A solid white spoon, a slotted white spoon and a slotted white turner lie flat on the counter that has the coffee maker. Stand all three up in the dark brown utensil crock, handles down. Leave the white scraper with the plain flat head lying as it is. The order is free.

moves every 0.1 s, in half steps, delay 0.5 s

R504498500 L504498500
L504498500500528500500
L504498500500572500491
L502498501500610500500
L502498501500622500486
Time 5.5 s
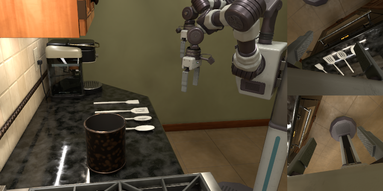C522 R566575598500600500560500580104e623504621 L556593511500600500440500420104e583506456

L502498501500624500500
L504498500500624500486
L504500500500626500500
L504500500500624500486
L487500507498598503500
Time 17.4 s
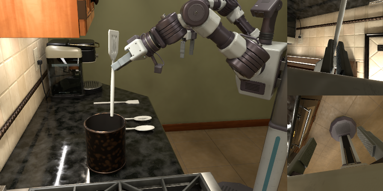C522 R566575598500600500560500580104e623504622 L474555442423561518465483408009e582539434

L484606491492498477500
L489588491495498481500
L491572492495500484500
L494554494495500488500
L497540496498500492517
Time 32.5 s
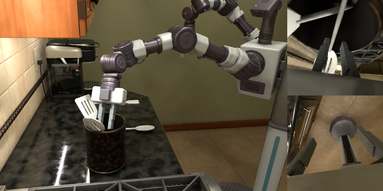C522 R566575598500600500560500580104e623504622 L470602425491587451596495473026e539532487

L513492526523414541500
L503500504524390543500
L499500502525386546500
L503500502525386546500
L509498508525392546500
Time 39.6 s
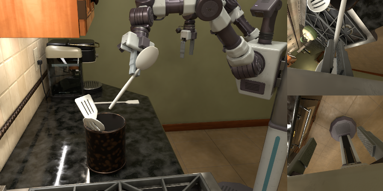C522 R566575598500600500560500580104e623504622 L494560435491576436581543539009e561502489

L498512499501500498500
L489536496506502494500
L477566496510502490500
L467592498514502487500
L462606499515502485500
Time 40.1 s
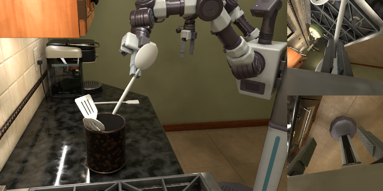C522 R566575598500600500560500580104e623504622 L494558429491572431587540530009e561502489

L459612500515502485500
L461606501514502487500
L463600505513502489500
L468586505512504491500
L472568505508504493500
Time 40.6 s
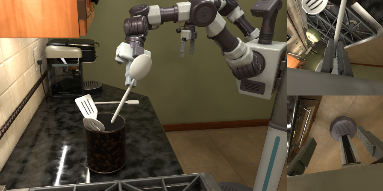C522 R567575598500600500560500580104e623504622 L490569429495576435589533532009e554509489

L479552504507502495500
L484540505
L492526502504500497517
L499512502
hold
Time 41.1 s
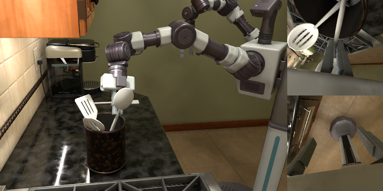C522 R566575598500600500560500580104e623504622 L479595429503583444592519533009e538531491

hold
hold
hold
hold
hold
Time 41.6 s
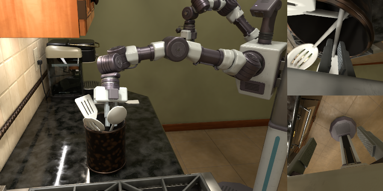C522 R566575598500600500560500580104e623504622 L475604429506585447593514533018e533544493

hold
hold
L508498502
hold
L508498502
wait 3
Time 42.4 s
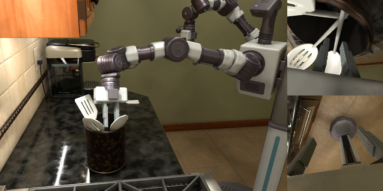C522 R566575598500600500560500580104e623504622 L475604429506585447593514533026e533544493

L509480512
L512460527
L527438550
L544430564500500500534
L565432573
L579442572
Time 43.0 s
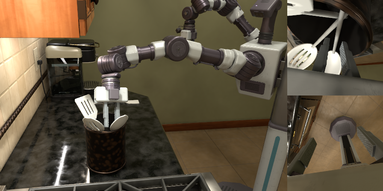C522 R566575598500600500560500580104e623504622 L475604430506585447593514533026e534543493

L587454570
L591464567e565418482
L592470565e563434478
L589476562
L563484542
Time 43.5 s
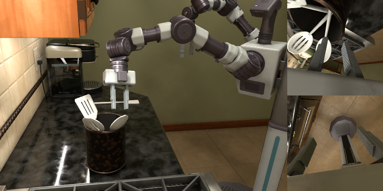C522 R566575598501600500560500580104e623504622 L483591442505585447593514533038e540525496

L532492520
hold
hold
hold
L506498501
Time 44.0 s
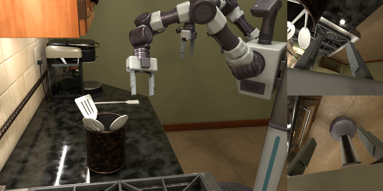C522 R566575598501600500560500580104e623504621 L503583457505585447593515532060e557504491

hold
hold
hold
hold
hold
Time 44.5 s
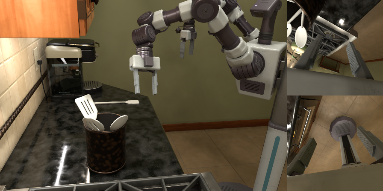C522 R566575598501600500560500580104e623504621 L505583458506585447593514533060e559503491

hold
hold
hold
hold
hold
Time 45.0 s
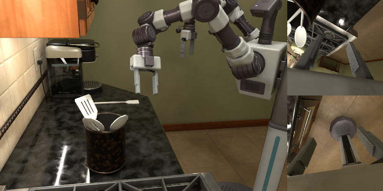C522 R566575598500600500560500580104e623504621 L505583459506585447593514533060e559502491

hold
hold
hold
hold
hold
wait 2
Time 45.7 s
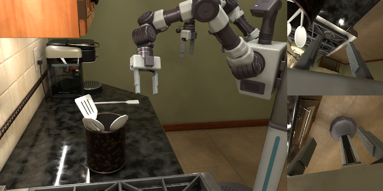C522 R566575598500600500560500580104e623504621 L505583459506585448593514533060e559502491

done
